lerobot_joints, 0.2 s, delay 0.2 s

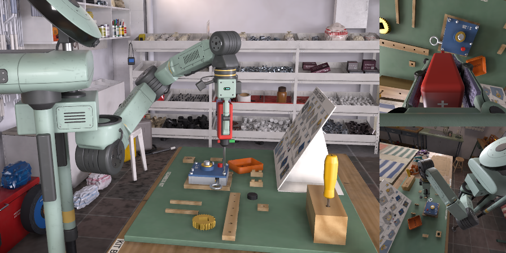R joints -61 115 57 107 54 110 126, 593 -14 211, 1 0 -100, 13 99 0, 42. Torso joints 604. Base. Camera 269 -1188 502, 18 96 -23, 98 -18 -1
{"j1.pos": -60.6, "j2.pos": 115.1, "j3.pos": 56.8, "j4.pos": 107.5, "j5.pos": 54.1, "j6.pos": 109.9, "j7.pos": 126.4, "grip.pos": 35, "t1.pos": 603.6, "forward.pos": 0.0, "left.pos": 0.0, "turn_left.pos": 0.0}

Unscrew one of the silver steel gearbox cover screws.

{"j1.pos": -60.5, "j2.pos": 114.8, "j3.pos": 57.4, "j4.pos": 107.8, "j5.pos": 54.3, "j6.pos": 109.8, "j7.pos": 126.4, "grip.pos": 27, "t1.pos": 603.0, "forward.pos": -0.1, "left.pos": 0.1, "turn_left.pos": 0.0}
